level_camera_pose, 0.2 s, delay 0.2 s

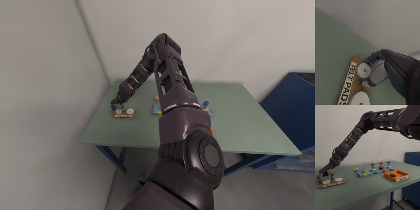R -244 501 436, 0 100 0, -94 0 35, 47, tips 12 10 104, 19 69 105, 5 69 105, -8 34 56, -18 33 50. Base. Head -61 46. Camera 1371, 0 72 69, 100 0 0
R439625359500600500406500535047t500500500i500500500m500500500r500500500l500500500 B500500500 E500500

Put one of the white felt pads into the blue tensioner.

R439625359500600500406500535033t500507500i500492500m500492500r500500499
